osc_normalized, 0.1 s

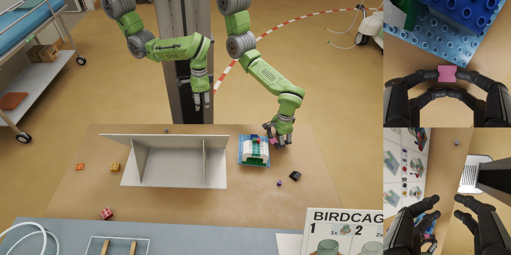R 297 28 175, 0 0 -100, -100 -7 0, 28, tips 18 -22 147, 18 22 146, -18 22 147, -18 -22 147. L 397 348 -3, 0 0 -100, -99 -16 0, 26, tips 19 20 130, 18 -21 130, -18 -6 130, -18 6 130. Base. Camera 1014 -28 802, -68 1 -73, 9 99 -7

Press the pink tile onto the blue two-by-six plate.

[0.000, 0.000, 0.000, 0.000, 0.000, 0.000, 0.56, 0.000, 0.000, 0.000, 0.000, 0.000, 0.000, 0.000, 0.000, 0.000, 0.000, 0.000, 0.000, 0.000, 0.000, 0.007, 0.000, 0.000, 0.000, 0.83, 0.000, 0.000, 0.000, 0.000, 0.000, 0.000, 0.000, 0.000, 0.000, 0.000, 0.000, 0.000, 0.000, 0.000, 0.000]
